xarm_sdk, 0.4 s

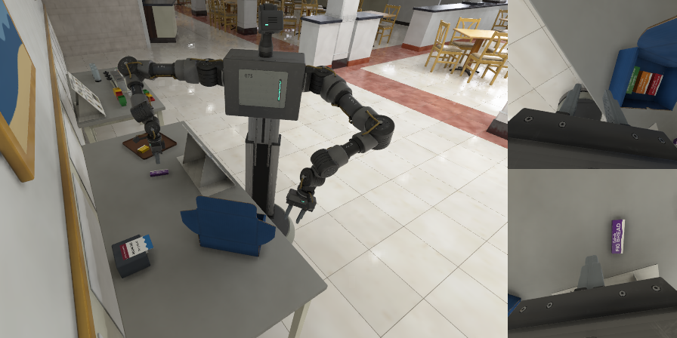R 239 -524 921, 5 -5 -100, -85 -53 -2, 0. L 533 181 922, 19 -26 -95, -7 -96 26, 41. Base. Camera 1301 96 1764, -78 -8 -62, -12 99 3
right.set_servo_cartesian([239.0, -523.7, 920.7, -179.0, -3.9, -57.8])
right.set_gripper_position(0)
left.set_servo_cartesian([533.1, 181.4, 922.2, 164.8, -11.6, -0.8])
left.set_gripper_position(317)
base.move(0.0, 0.0, 0.0)

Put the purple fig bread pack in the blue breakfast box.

right.set_servo_cartesian([221.4, -536.0, 907.5, -179.4, -6.4, -60.8])
right.set_gripper_position(201)
left.set_servo_cartesian([534.0, 181.4, 921.5, 164.8, -11.5, -0.8])
